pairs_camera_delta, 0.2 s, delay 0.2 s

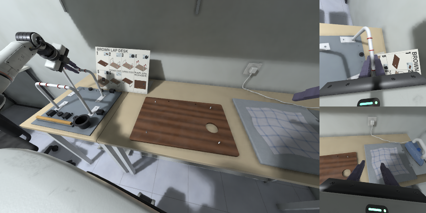R 456 -18 314, 31 10 94, 89 33 -33, 60. L -529 -233 679, -8 10 99, 21 -97 11, 14. Base. Head 22 45. Camera 503, 0 -71 -70

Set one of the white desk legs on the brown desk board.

R: position x=+0 y=+0 z=+0 | L: position x=+0 y=-39 z=-38 rotation rx=+0.1 ry=+0.0 rz=+0.0 grip=-14 | base forward=+0 left=+0 turn_left=+0.0 | head pan=-0.1 tilt=+0.0
